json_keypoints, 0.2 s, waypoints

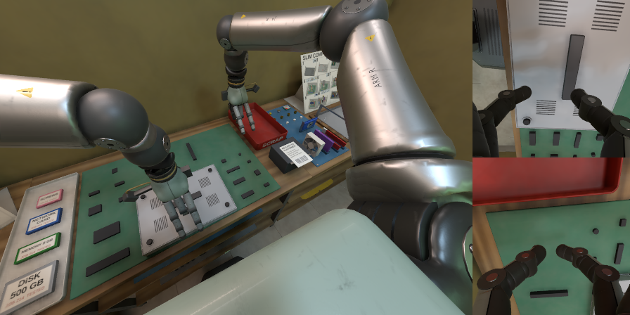R 636 -270 135, 0 0 -100, -100 -5 0, 11, tips 0 -15 145, 23 102 129, 0 13 146, -23 103 129. L 375 26 116, 3 -1 -100, 100 4 3, 45, tips 0 32 145, 23 -98 133, 0 -31 146, -23 -102 129. Base. Head -25 50. Camera 125 -33 548, 58 -27 -77, -42 -91 0
{"right": {"points": [636.2, -269.9, 255.3, 651.7, -269.1, 135.3, 621.0, -270.6, 135.2], "thumb": [0.0, -15.1, 145.2], "index": [23.0, 102.5, 129.0], "middle": [0.0, 13.2, 146.2], "ring": [-23.0, 102.8, 129.0]}, "left": {"points": [371.5, 26.9, 235.8, 407.1, 27.4, 116.7, 342.2, 24.7, 115.0], "thumb": [0.0, 32.0, 144.9], "index": [23.0, -98.0, 133.2], "middle": [0.0, -30.7, 146.4], "ring": [-23.0, -102.2, 129.2]}, "base": [0.0, 0.0, 0.000], "head": [-0.435, 0.871]}

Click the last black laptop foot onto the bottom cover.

{"right": {"points": [636.1, -270.1, 255.1, 651.9, -269.3, 135.2, 620.6, -270.9, 135.1], "thumb": [0.0, -15.3, 145.2], "index": [23.0, 102.5, 128.9], "middle": [0.0, 14.2, 146.8], "ring": [-23.0, 103.1, 128.9]}, "left": {"points": [386.1, 71.3, 249.2, 421.7, 72.4, 130.1, 356.4, 69.6, 128.5], "thumb": [0.0, 31.8, 144.7], "index": [23.0, -103.9, 127.3], "middle": [0.0, -30.8, 146.3], "ring": [-23.0, -102.4, 129.0]}, "base": [-0.1, 0.0, 0.000], "head": [-0.432, 0.871]}
